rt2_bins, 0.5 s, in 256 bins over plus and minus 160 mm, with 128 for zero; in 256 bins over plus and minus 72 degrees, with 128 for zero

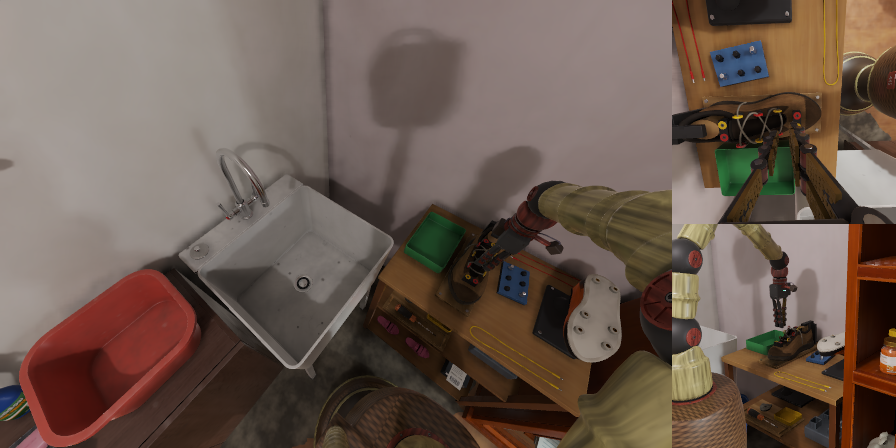R 588 93 178, 0 0 -100, -100 -1 0, 17. Base. Head 39 54. Camera 34 238 841, 46 37 -81, 62 -78 0

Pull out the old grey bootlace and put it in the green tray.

0 129 126 114 128 128 127 222 128 128 128 128 128
